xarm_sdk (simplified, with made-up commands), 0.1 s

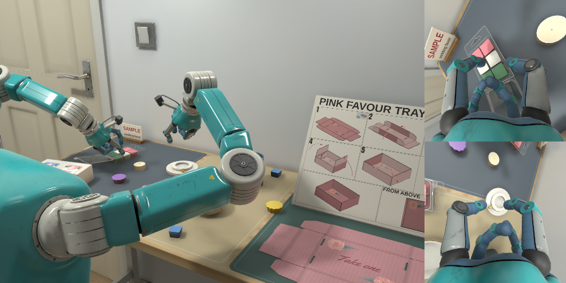R 532 -125 138, 20 53 -83, 93 -35 0, 43, tips 0 -28 123, 28 0 123, 0 28 123, 17 0 79. L 524 149 44, 64 -3 -77, -4 -100 0, 49, tips 0 32 123, 31 0 123, 0 -31 123, 11 0 95. Base. Camera -323 -848 540, 76 54 -35, 57 -82 -2
right.set_servo_cartesian([532.0, -125.1, 138.0, -180.0, -34.4, 69.2])
right.set_gripper_position(291)
right.move_thumb(0.0, -28.3, 123.0)
right.move_index(28.0, 0.0, 123.0)
right.move_middle(0.0, 28.3, 123.0)
right.move_ring(17.1, 0.0, 79.4)
left.set_servo_cartesian([523.8, 148.6, 43.9, -179.9, -40.0, -2.4])
left.set_gripper_position(329)
left.move_thumb(0.0, 31.6, 123.2)
left.move_index(30.8, 0.0, 123.0)
left.move_middle(0.0, -30.7, 123.0)
left.move_ring(10.7, 0.0, 95.4)
base.move(0.0, 0.0, 0.0)

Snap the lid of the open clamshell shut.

right.set_servo_cartesian([531.7, -125.0, 138.3, -180.0, -34.4, 69.2])
right.set_gripper_position(293)
right.move_thumb(0.0, -28.7, 123.4)
right.move_index(28.5, 0.0, 123.5)
right.move_middle(0.0, 28.2, 123.1)
right.move_ring(17.1, 0.0, 79.3)
left.set_servo_cartesian([518.5, 152.2, 65.4, -181.0, -41.8, -8.6])
left.set_gripper_position(490)
left.move_thumb(0.0, 43.2, 123.1)
left.move_index(43.0, 0.0, 122.9)
left.move_middle(0.0, -43.0, 122.9)
left.move_ring(-41.2, 0.0, 123.1)
